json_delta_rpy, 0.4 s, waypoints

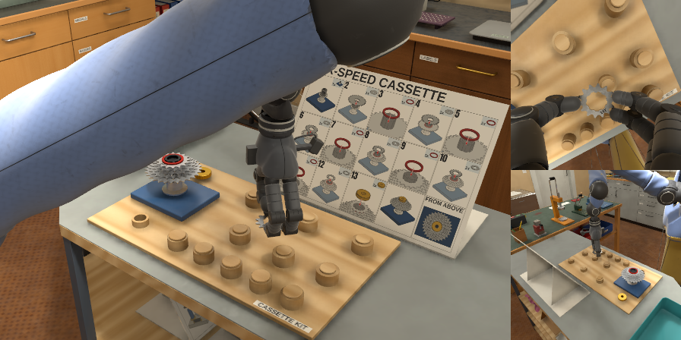R 563 -594 87, -2 1 -100, -89 -46 1, 46, tips 0 -35 161, 15 33 161, -15 33 161. Base. Camera -315 -760 691, 85 19 -49, 23 -97 1

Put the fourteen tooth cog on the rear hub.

{"arm": {"position": {"x": 46.5, "y": 77.2, "z": 36.5}, "rotation": {"roll": 1.0, "pitch": 0.5, "yaw": 0.5}, "grip": 0.20, "thumb": {"thumb_x": 0.0, "thumb_y": 2.9, "thumb_z": -1.9}, "index": {"index_x": 0.0, "index_y": -1.4, "index_z": -0.6}, "middle": {"middle_x": 0.0, "middle_y": -2.0, "middle_z": -0.8}}}
